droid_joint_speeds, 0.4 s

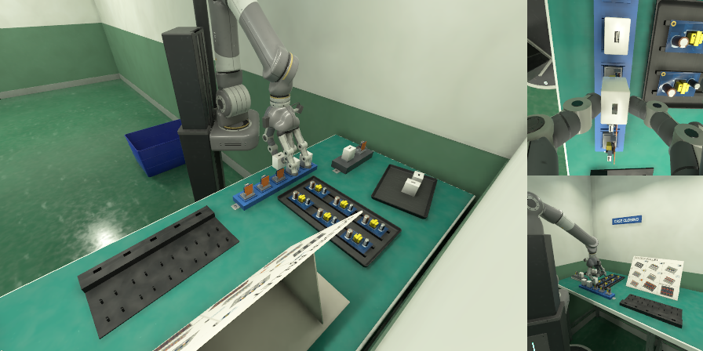R joints 49 -7 -9 132 -17 61 -24, 243 -296 125, 4 -3 -100, 64 -77 5, 23, tips 0 -25 175, 30 99 175, 0 22 177, -30 99 175. Torso joints 620. Base. Camera 190 -987 564, 0 80 -61, 100 0 0

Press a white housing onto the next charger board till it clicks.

[-0.01, 0.03, 0.01, 0.00, -0.02, -0.01, 0.06, 0.94, 0.000, 0.000, 0.000, 0.000, 0.000, 0.000, 0.000, 0.000, 0.000, 0.000, 0.000, 0.000, 0.000, 0.000, 0.000, 0.000]
